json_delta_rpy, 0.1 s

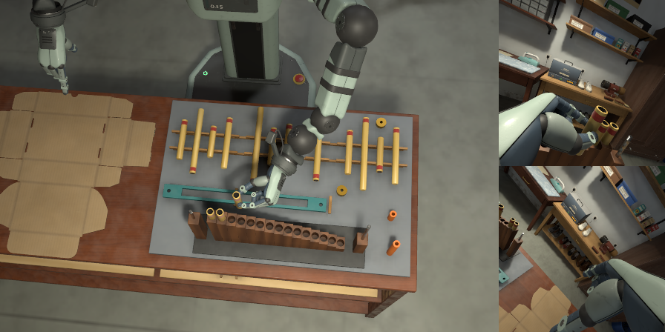R 488 -278 534, 0 0 -100, 100 0 0, 60, tips 13 -11 103, 13 88 104, 5 37 63, -9 34 56. L 662 81 267, 31 -91 -28, -95 -32 -2, 6, tips 13 -26 104, 13 -51 105, 6 -38 53, -9 -35 47. Base. Camera 1064 211 1664, -33 -8 -94, -10 99 -5

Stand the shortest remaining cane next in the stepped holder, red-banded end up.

{"right": {"grip": 0.74}, "left": {"position": {"x": 7.9, "y": -2.7, "z": -1.6}, "rotation": {"roll": -0.2, "pitch": 0.1, "yaw": 0.0}, "grip": 0.00}}
